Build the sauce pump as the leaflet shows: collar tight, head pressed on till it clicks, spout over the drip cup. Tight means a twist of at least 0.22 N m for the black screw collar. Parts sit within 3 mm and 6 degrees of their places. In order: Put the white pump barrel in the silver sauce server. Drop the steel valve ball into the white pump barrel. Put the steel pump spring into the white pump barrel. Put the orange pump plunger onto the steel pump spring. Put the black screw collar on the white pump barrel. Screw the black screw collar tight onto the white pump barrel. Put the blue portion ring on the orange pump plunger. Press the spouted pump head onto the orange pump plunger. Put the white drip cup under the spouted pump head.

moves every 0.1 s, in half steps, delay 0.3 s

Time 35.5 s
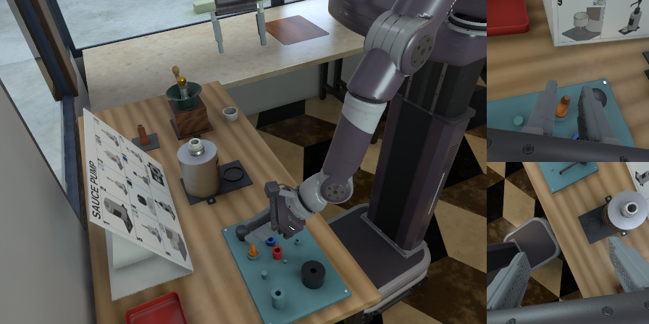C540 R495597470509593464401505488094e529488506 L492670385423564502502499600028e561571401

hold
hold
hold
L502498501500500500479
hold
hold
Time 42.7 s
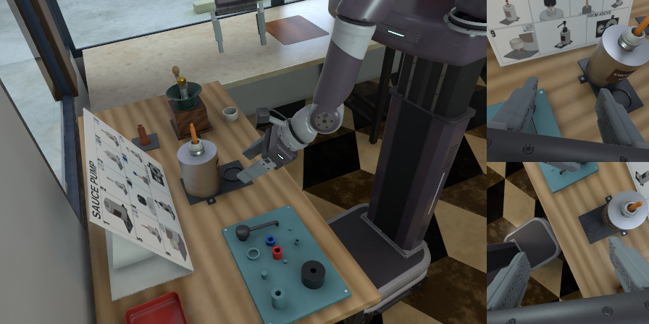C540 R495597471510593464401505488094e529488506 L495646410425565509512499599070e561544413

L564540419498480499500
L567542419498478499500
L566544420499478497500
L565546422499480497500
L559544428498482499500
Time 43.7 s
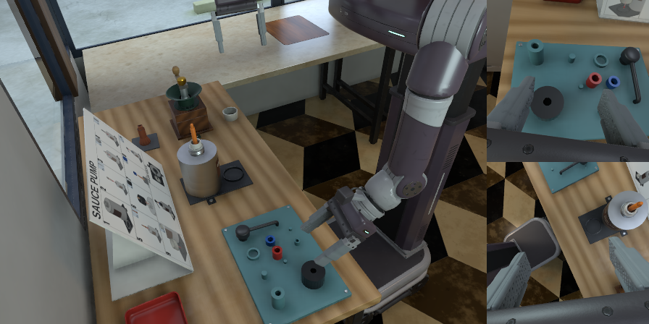C540 R495597470509593464401505488094e529488506 L527668370427566484478499598077e579563390

L502498501
hold
hold
L502498501
hold
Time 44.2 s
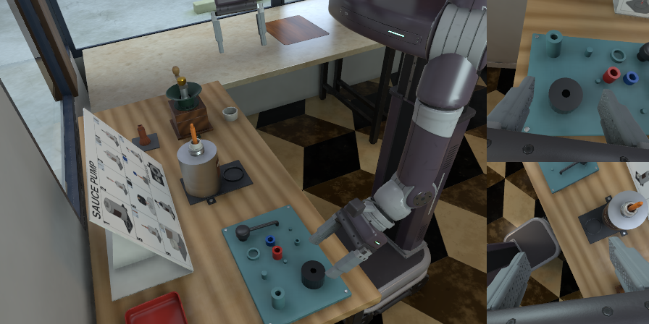C540 R495597470509593464401505488094e529488506 L529670367428567482476500597077e580564390

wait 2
L493508501
L486522501500500500495
L479540500
L477550496
L483544497
L491530500
L499514502
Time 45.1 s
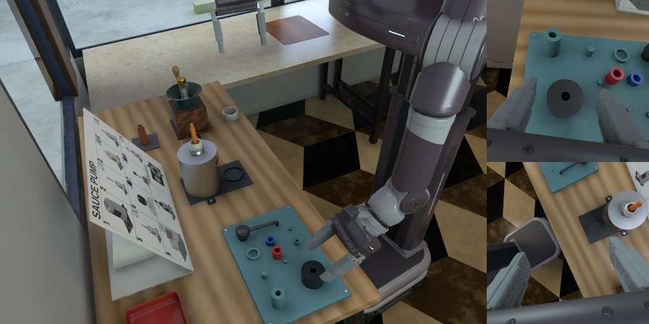C540 R495597470509593464401505488094e529488506 L526676367427567483476500597072e578573391

L502504501
hold
hold
L500498500500500500472
hold
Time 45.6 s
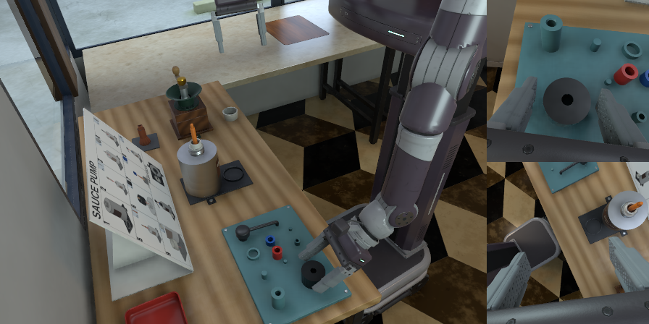C540 R495597470509593464401505488094e529488506 L524682366427567482476500597072e578577391

L501498503
hold
hold
L502498501500500500492
hold
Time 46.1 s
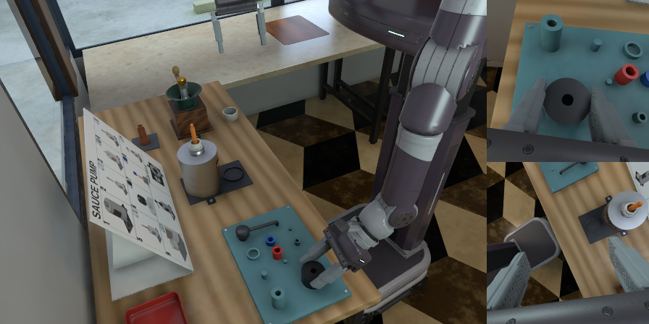C540 R495597470509593464401505488094e529488506 L523682366428567482476500597051e577577391

hold
L502488501
L502478501
L500462504
L496444507
L494424510
L489408515500502500500
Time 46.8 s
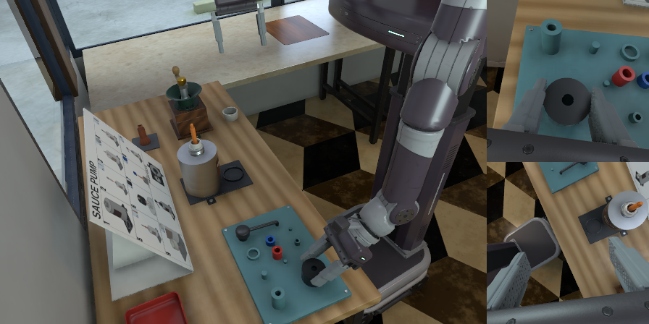C540 R495597470509593464401505488094e529488506 L523678366428567482476500597051e577573391

L476408530500506500500
L461416549502512501500
L447430564502516501500
L442444573502518501500
L437454579501520503500
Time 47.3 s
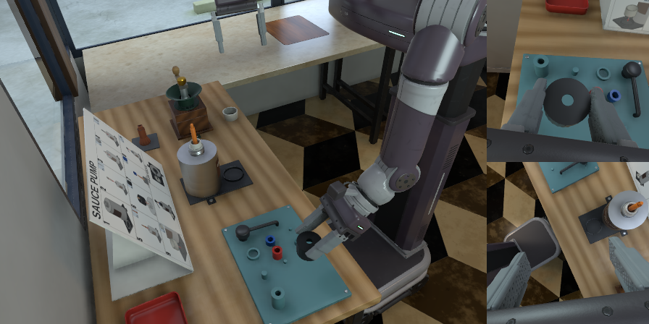C540 R495597470510593464401506488094e529488506 L518656373427567484480500598051e574551395

L436460583500522500500
L435462585500522500500
L436462583502522501500
L436464583502522501500
L438466584502522501500
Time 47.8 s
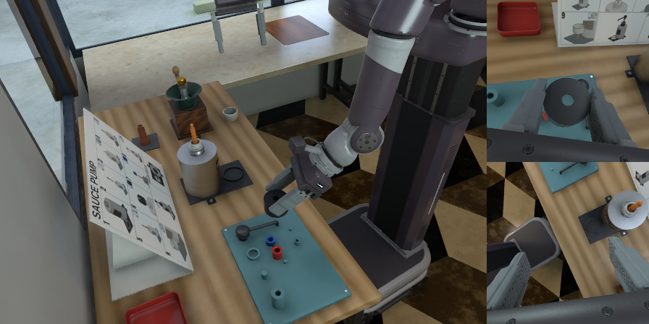C540 R495597470510593464401505488094e529488506 L502645393426567497497501600051e565541407

L438464584502522501500
L439464583501520503500
L439464583500520500500
L439464583500522500500
L440462581502522501500
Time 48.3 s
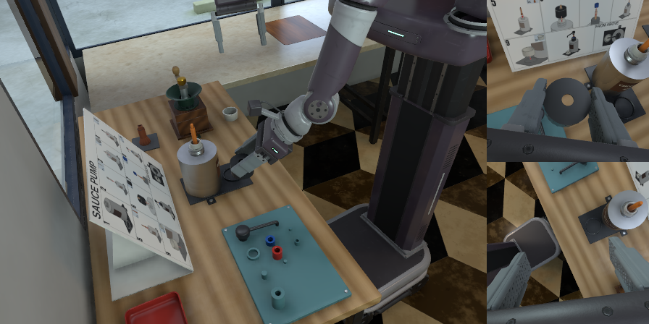C540 R495597471509593464401505488094e529488506 L485636414426567511515500599051e558536418

L440464581502520501500
L440464581500520500500
L440468581499520502500
L446482575501518503500
L452496567502514501500
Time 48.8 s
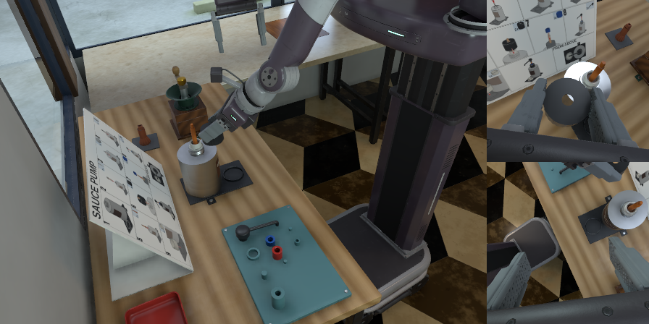C540 R495597471509593464401505488094e530488506 L468627436430567525534500594051e549533428

L466506547
L481512526
hold
L502500501
hold
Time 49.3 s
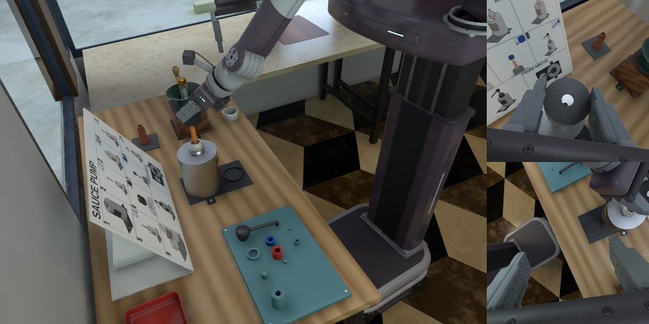C540 R495597471509593464401505488094e530488506 L456627451433567532543500590051e543537434

hold
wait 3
L504498498
hold
hold
hold
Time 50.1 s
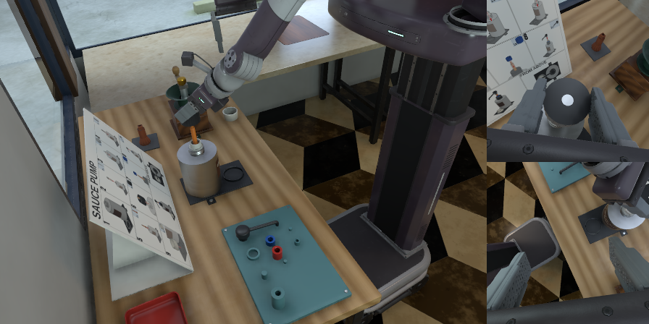C540 R495597471510593464401506488094e530488506 L456627451433567532543500590051e543538434

L504510500
L504520500
L503534499
L501538498
L503534499
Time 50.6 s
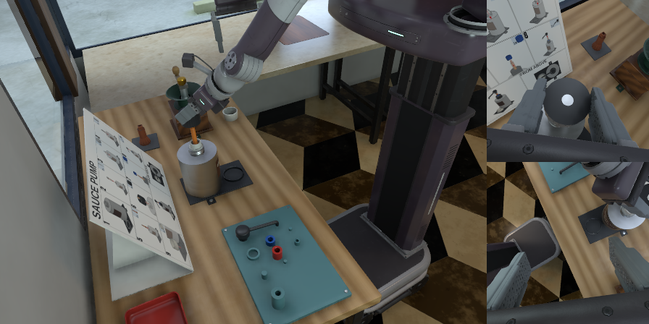C540 R495597471509593464401505488094e530488506 L456630451433567532543500590051e542540434

L504524500
L504520500
L503518499
L503518499
L503522499
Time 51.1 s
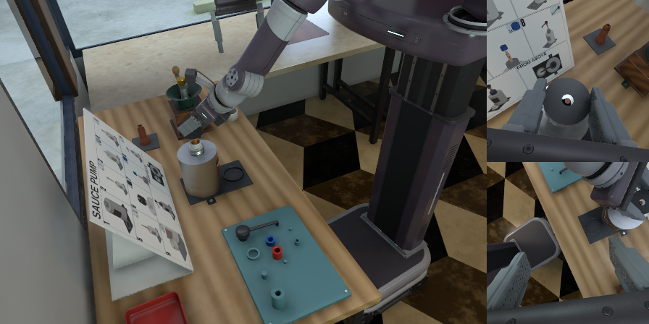C540 R495597471510593464401505488094e530488506 L456638451433567532543500590051e542548434

L503530499
L503534499
L503528499
L504518500
L504508500
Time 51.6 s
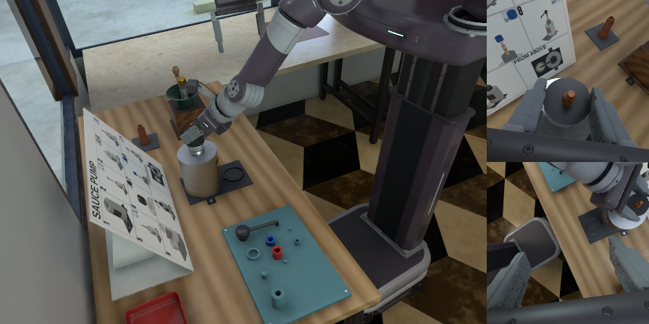C540 R495597471509593464401505488094e530488506 L456646451433567532543500590051e541555434

hold
hold
hold
hold
hold
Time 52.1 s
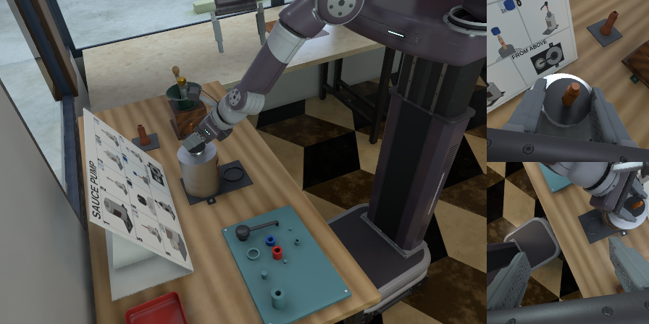C540 R495597471510593464401506488094e530488506 L456649451433567532543500590051e541558434

hold
hold
L504496500500500500522
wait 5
R499504497500480509500 L512490495
R496510495499456518497 L526480487
R491518492499432527500 L545470473
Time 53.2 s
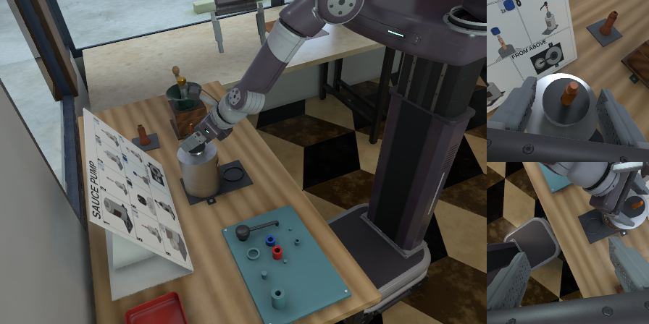C540 R495597471510593464401505488094e530488506 L456649451433567532543500590073e541558434

R484526488499412534497 L562470459500496500493
R476538482501404535500 L569492440500490500500
R470548480504402534497 L570518425500486500496
R464554477506400533500 L567536419500484500500
R463554476507400532496e478528478 L565542418500484500495e522518457
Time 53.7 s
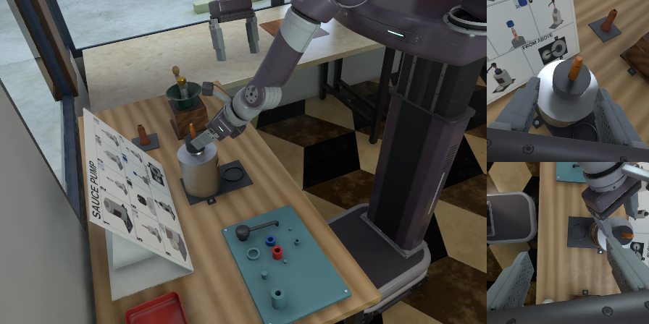C540 R491604468509595469431483430088e525494502 L468644442431567529539500592066e548548430

R464554479506400529500e465552464 L565544418500482500500
R462556478508400526500e468558463 L567544419500482500497e512514475
R460552477509398524500e481536477 L566546420499482502500e528534454
R457548475509398521496 L566550420500484500500
R452544471511398518500 L563552421500484500500
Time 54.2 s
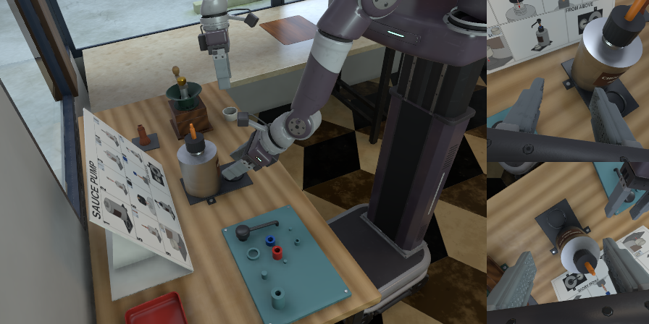C540 R480619462506598482521481404081e516508493 L486654420428566518524500597053e554552418

R451540470512396516500 L563556421500484500497
R449530469508396514500 L557552429499484502500
R450522471507398511500 L551548439499486502500
R456516477507398508500 L539536456498490499500
R464510479506400506500 L525522473498494499500
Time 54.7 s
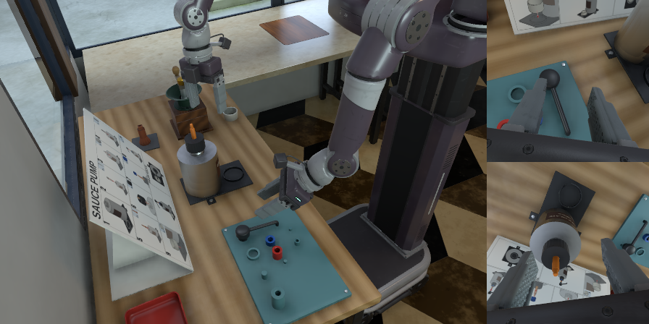C540 R468631454503600494593495464077e508524484 L502669400425566508510499599050e563564406

R476504486504418505500 L511508488
R485502494502440504500 L504502498500498500500
R494498499501470503500
R498498499499490502500
hold
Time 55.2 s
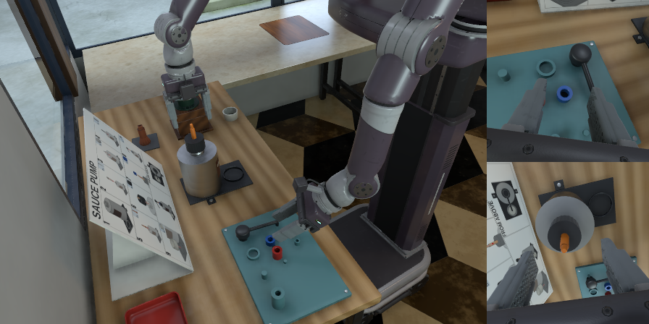C540 R459634449501600500591499542077e506535480 L508674393425566504505500600050e567570402

hold
L502498501
hold
R502496504 L501498503
R501496505
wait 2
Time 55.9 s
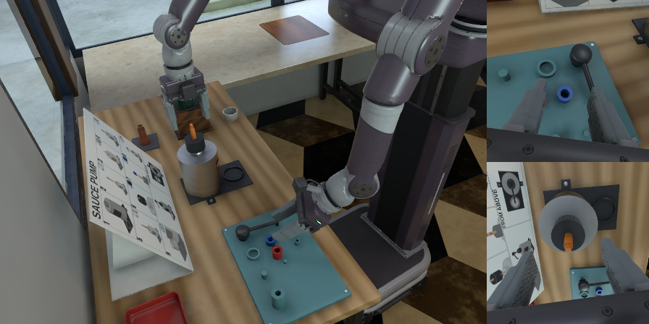C540 R459634449501600500589499546077e506535480 L508674393425566504505500600050e566570402

hold
R502508501500500500497
R502522501500500500493
R502540501
R503552502499500502496
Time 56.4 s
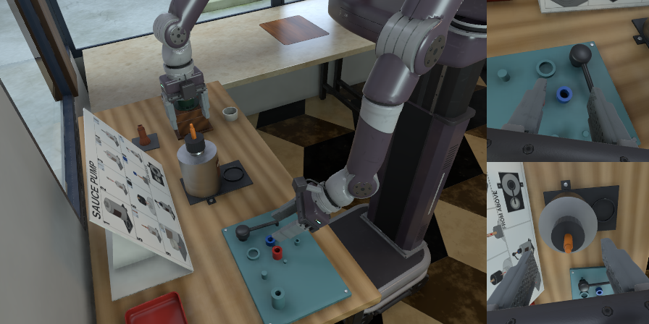C540 R458634450501600500589499546074e505535480 L507674393425566504505500600050e566570402

R503558502
R503554502
R502540501
R503526502
R503512502
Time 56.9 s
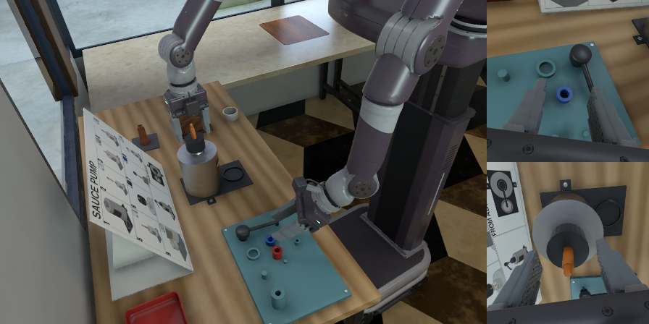C540 R459648449500600500589500546066e504546479 L507674393425566504505500600050e566570402

hold
hold
R501498503500500500491
hold
hold
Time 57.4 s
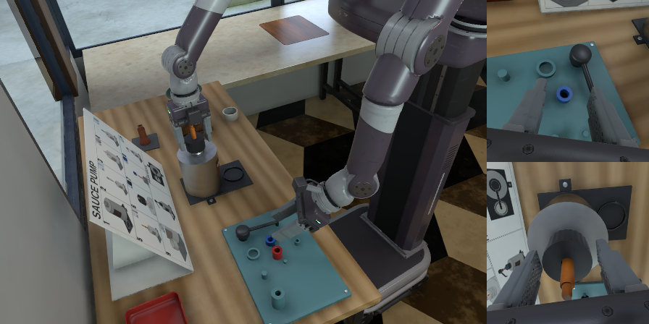C540 R459652449500600500589500546066e504549479 L507674393425566504505500600050e566570402

R501498503
R501498503500500500491
hold
R502498501500504500500
R502498501500520500500
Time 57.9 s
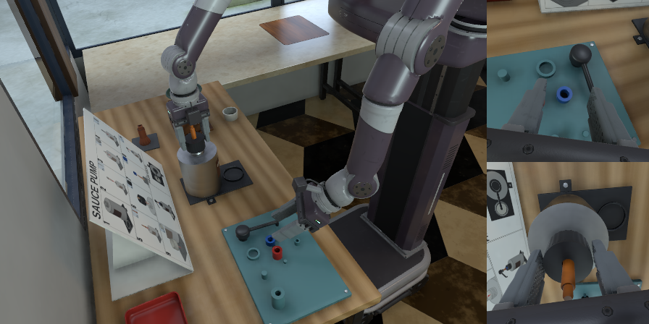C540 R458652450500600500589500546051e504550479 L507674393425566504505500600050e566570402

R502498501500544500496
R502498501500570500500
R502498501500590500500
R502498501500600500500
R502498501497602501500
